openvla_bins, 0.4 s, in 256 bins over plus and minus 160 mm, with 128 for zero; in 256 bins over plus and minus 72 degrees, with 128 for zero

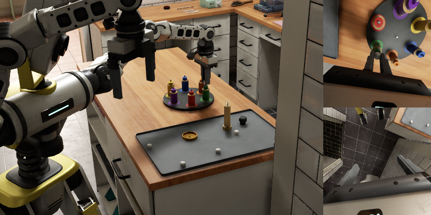R -63 -55 1085, 5 90 43, 60 -37 71, 110. L 186 -113 1940, 5 90 44, -45 -37 81, 17. Base. Camera 848, -5 -90 -43

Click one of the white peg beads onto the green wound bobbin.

128 128 128 128 128 128 255 129 140 134 128 128 128 0 128 128 128
